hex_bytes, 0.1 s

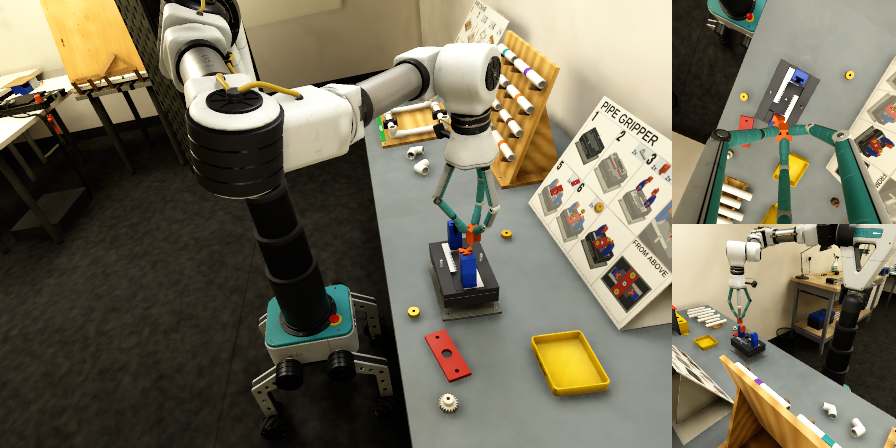R 153 537 645, 1 100 0, 100 -1 -4, 11, tips 0 -14 198, 12 6 199, -7 5 199. Base. Camera 740, -12 59 80, 98 19 0

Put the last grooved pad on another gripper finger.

8A87AA7CB80380990CFFF800800800800800800800800800800800800
